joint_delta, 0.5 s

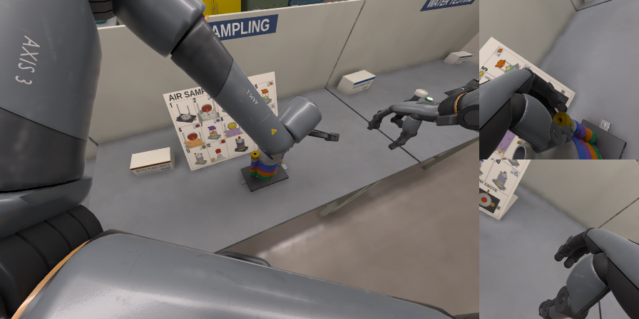R joints 82 108 -85 124 94 -42 14, 541 -343 238, 1 0 -100, 93 37 1, 65, tips 17 6 123, 27 88 125, 6 88 125, -13 41 67. L joints 128 32 -122 121 67 -51 125, 507 -66 171, 1 0 -100, -100 -2 -1, 21, tips 19 -27 123, 25 -64 124, 6 -64 124, -13 -42 57. Torso joints 720. Base. Camera 121 15 585, 57 12 -81, 20 -98 0

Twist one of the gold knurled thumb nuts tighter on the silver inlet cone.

R501500501503497499504501t500500500i500500500m500500500r500500499 L498386571379768299685513t499507500i501493500m500493500r500502507 B500500500
